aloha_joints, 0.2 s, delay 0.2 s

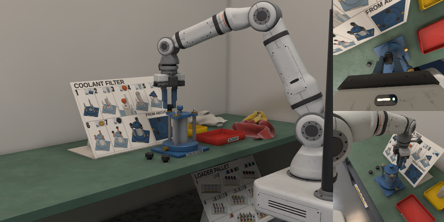R joints -21 20 91 0 69 -141, 558 185 170, 0 0 -100, -32 -95 0, 25. Torso joints 415. Camera -603 1277 401, 72 -67 -16, -68 -73 -1
[-0.358, 0.346, 1.585, -0.003, 1.210, -2.458, 0.23, 0.415]

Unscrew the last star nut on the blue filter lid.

[-0.355, 0.344, 1.586, 0.006, 1.215, -2.913, 0.15, 0.415]
